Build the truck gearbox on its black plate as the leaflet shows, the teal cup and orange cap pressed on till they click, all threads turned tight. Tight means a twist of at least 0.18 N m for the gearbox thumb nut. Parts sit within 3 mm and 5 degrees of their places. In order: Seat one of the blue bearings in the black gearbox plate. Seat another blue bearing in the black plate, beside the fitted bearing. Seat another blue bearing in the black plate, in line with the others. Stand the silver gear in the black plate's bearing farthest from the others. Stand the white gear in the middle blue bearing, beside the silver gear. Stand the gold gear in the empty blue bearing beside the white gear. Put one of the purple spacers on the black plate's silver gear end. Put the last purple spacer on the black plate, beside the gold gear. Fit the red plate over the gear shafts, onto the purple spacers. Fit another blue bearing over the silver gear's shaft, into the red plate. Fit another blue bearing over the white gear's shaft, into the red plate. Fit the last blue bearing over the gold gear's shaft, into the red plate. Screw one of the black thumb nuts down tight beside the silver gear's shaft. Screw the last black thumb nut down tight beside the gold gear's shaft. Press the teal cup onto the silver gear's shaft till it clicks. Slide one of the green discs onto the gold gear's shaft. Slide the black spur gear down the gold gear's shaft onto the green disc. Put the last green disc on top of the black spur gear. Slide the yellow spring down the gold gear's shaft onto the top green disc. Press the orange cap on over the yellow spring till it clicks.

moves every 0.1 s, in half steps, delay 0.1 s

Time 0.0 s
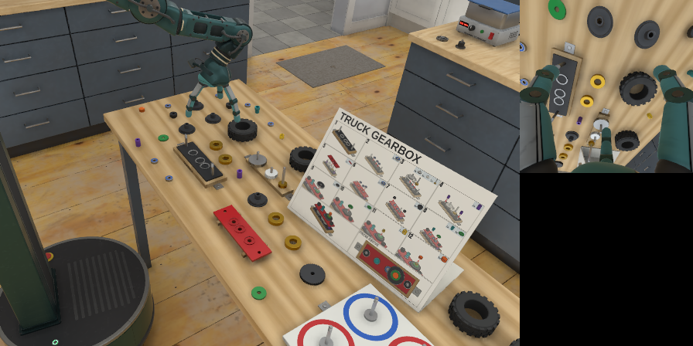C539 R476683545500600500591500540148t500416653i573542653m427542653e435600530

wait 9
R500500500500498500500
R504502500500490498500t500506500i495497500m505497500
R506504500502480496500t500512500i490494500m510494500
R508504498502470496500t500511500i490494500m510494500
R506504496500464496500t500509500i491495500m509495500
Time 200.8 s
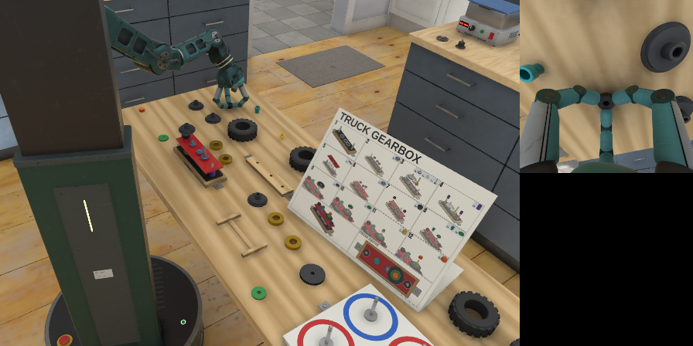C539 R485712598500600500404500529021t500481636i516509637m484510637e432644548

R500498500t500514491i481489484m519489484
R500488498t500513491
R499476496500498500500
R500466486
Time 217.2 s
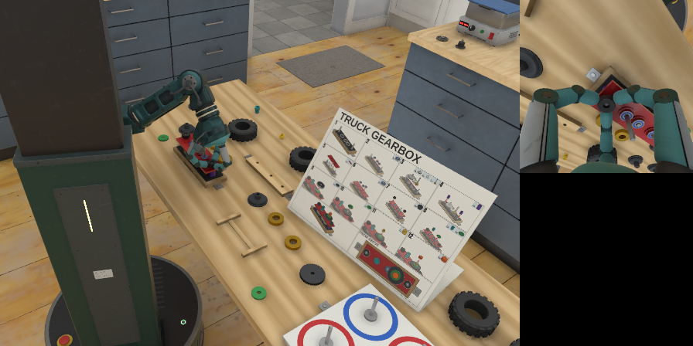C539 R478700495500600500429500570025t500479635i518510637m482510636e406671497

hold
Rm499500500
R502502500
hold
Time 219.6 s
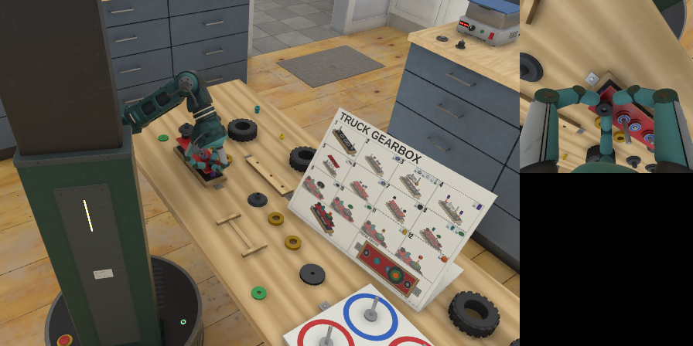C539 R479700493500600500429500570027t500481634i517510636m477513638e407671497

R517502530m507496497
R492500538m502499499
R473500533i493496498
R465502512i492495497m499501500
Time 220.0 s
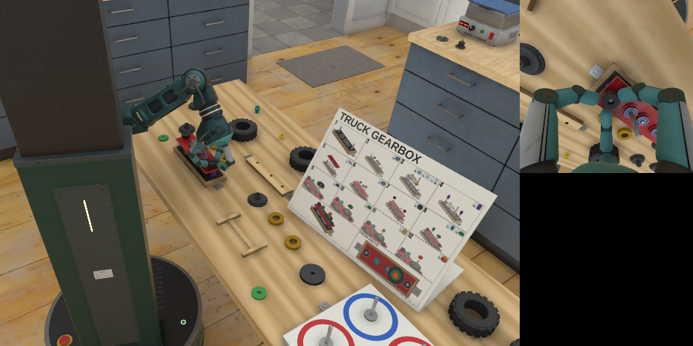C539 R479700497500600500429500570027t500480635i522513638m483510636e409671498

R469504483t500501500m499501501
R475506462t500506498i499500500
R498502462t500507497
R524498474t500505498i502501501
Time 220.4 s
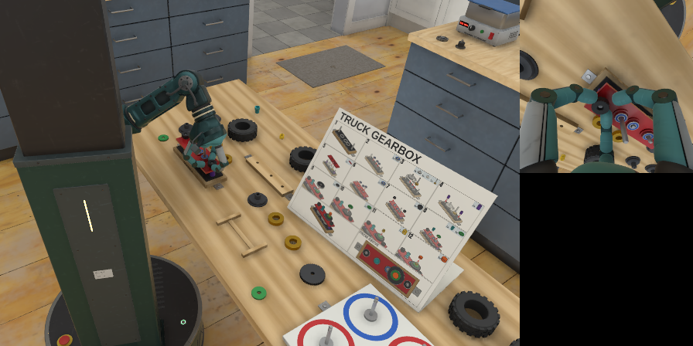C539 R475700493500600500429500570027t500479635i516509636m477513638e404671497

R540500495t500501500m505497498
R541502514t500499500m508495496
R517502532t500498501m507496496
R492500540m502499499
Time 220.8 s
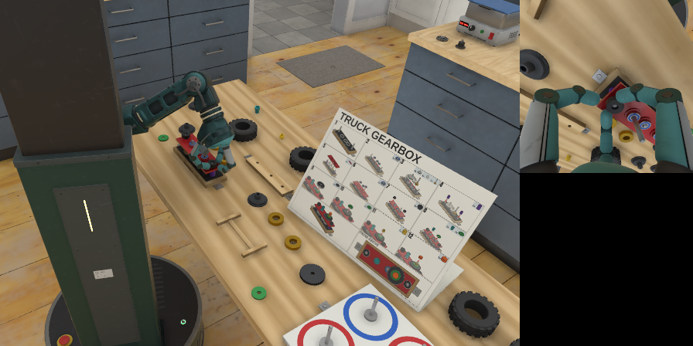C539 R481700494499600499429500570029t500480635i524514638m482510635e409671498

R473500533i492496497
R464500512i492495496m499501501
R468502481
R475506460t500506497i499500500
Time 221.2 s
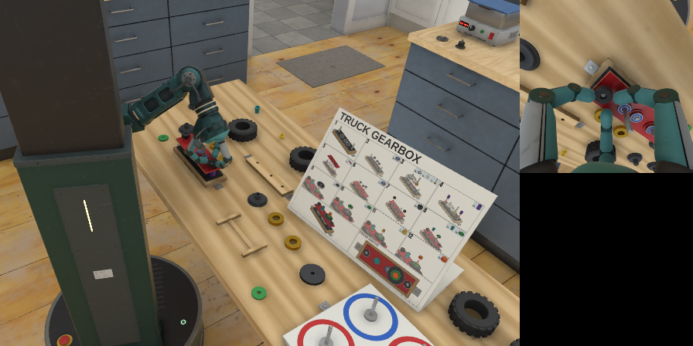C539 R477700497501600500429501570028t500473638i516509635m482510636e405671497

R497504460t500508496i501501501
R524498474
R540500495t500501500
R541502514t500499501m508495497
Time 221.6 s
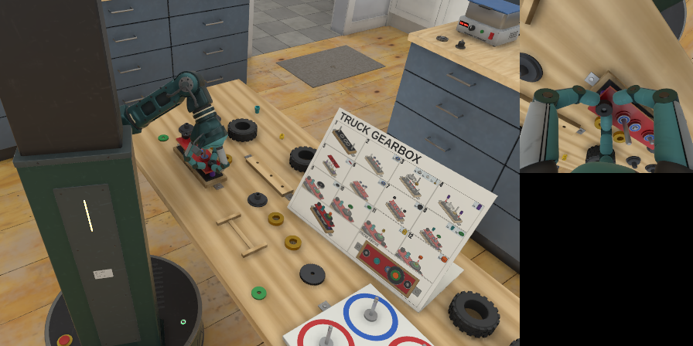C539 R477700493500600500429500570029t500481634i517510636m475514639e405671497

R519502529m508496496
R494500539m502499499
R471500533i493496497
R464500516i492495497
